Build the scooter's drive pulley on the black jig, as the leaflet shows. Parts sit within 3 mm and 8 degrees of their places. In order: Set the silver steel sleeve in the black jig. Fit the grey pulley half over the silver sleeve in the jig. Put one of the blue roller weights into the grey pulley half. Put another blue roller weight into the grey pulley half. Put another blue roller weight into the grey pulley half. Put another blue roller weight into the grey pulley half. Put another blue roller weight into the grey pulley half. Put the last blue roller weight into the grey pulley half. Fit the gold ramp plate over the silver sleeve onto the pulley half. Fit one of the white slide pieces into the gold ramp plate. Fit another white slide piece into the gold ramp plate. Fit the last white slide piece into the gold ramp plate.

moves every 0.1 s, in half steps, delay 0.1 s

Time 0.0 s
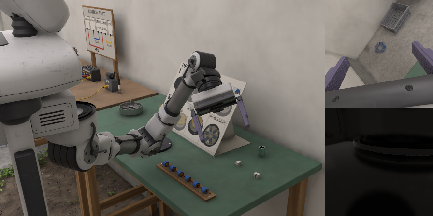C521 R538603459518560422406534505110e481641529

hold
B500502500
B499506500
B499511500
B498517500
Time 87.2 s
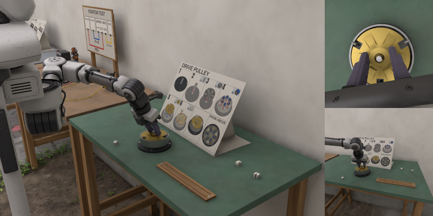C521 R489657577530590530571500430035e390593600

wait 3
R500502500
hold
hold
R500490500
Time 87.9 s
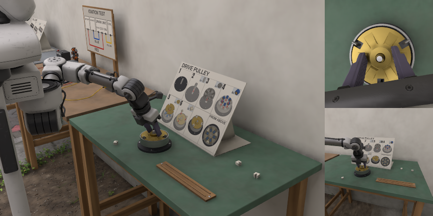C521 R488657577530590530571500430044e390593600

R502474498
R512456492
R526448480
R551456462
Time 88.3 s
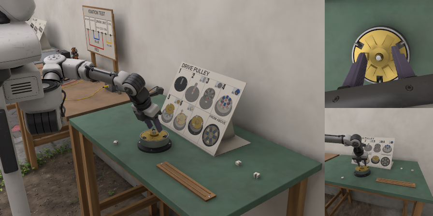C521 R490650576530590530571500430044e390591599

R572470447500500500490e602474497
R586484437500498500500e621480492
R588494436e622486484
R588498434500498500500e621494478
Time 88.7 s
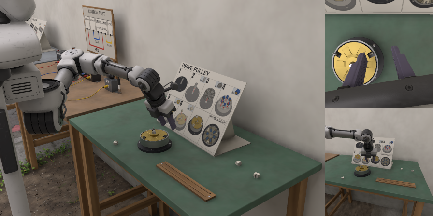C521 R505645565529591530572500430043e409586599

R588498434e616498471
R588500434e610498464
R586500435500498498500e605500457
R586498434e602502450
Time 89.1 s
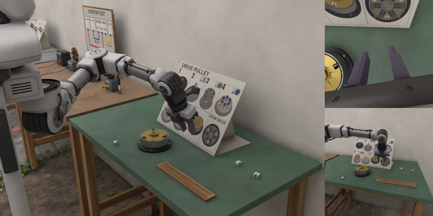C521 R523645551529591530572500431034e434585593

R588500434498498500500e596504445
R588500434
R588498436500498500500
R586500434
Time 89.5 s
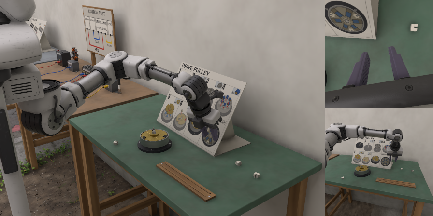C521 R542645537528591530574500432034e455585581

R588502434e577510426
R588506436500498498500e572512421
R586510435e567516416
R584524437e561526415
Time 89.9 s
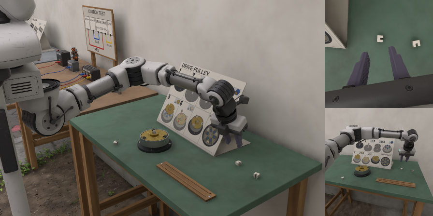C521 R560645523527591531575500434034e472588565

R576536444498500500500e554532418
R558546459e539534438
R537552474e525530458
R518542489500500498500e511524482
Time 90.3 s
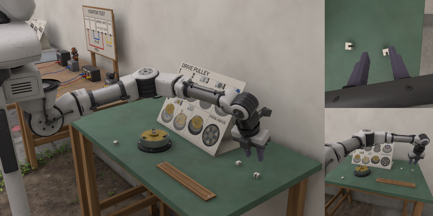C521 R574653512527591531575500434034e484594548

R507528497
R502514500
hold
hold
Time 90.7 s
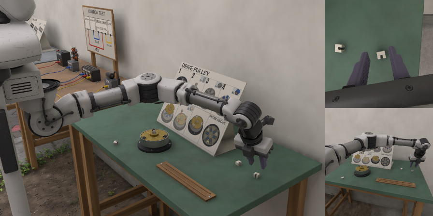C521 R575659511527591531575500434034e486598546

hold
R500508500
R500520500500502500500
R500532500
R500536500
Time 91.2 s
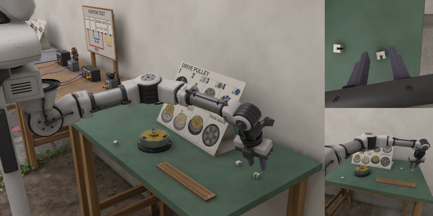C521 R575661511527591531575500433034e486599546

R500530500
R500520500
R500508500
hold
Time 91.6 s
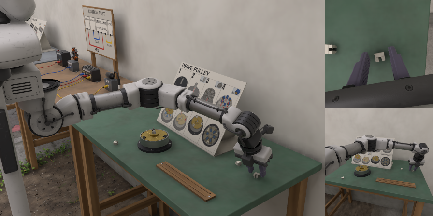C521 R575667511527591531574500433034e486602546

R500500500500502500473
hold
R500500500500500500500
hold
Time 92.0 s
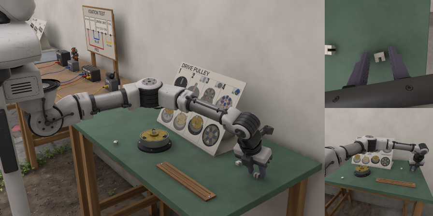C521 R575667511528591530574500433030e486603546

hold
hold
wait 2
R500488500
R498470502
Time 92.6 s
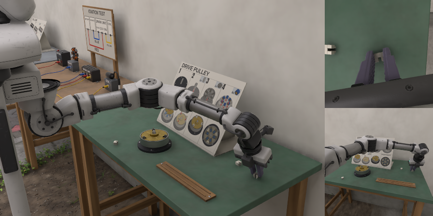C521 R575667511528591530574500433016e486603546

R491442505e490464512
R480422513500502500500e484450524
R457420525500504500500
R436434540500506500500
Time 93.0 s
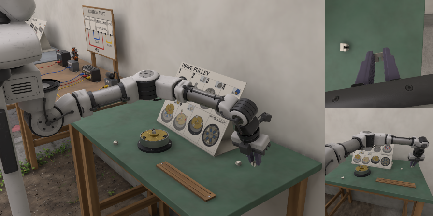C521 R573654513528591530573500432016e484596549

R418458551500506502500
R409478558500506502500e435472586
R405492559500506502500e427476585
R405500559500506502500e423486580
